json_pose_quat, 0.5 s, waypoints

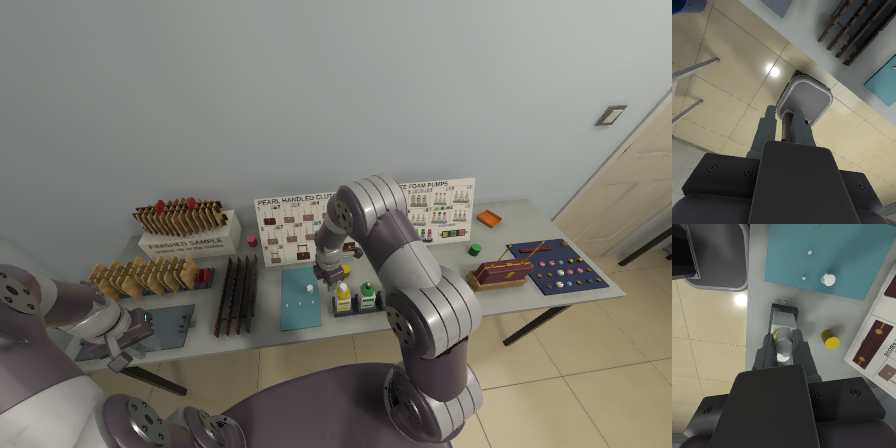R 419 -96 208, 1 1 -100, 97 26 1, 23. L 305 363 300, 0 -1 -100, 31 -95 0, 22. Base. Camera 20 -18 915, 67 -17 -72, -24 -97 0
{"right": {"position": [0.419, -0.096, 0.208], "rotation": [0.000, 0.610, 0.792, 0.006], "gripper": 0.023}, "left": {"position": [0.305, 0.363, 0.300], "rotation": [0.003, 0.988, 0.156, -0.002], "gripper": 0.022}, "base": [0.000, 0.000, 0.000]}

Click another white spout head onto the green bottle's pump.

{"right": {"position": [0.420, -0.166, 0.217], "rotation": [-0.001, 0.906, 0.424, 0.003], "gripper": 0.000}, "left": {"rotation": [0.001, 0.988, 0.156, -0.002]}}
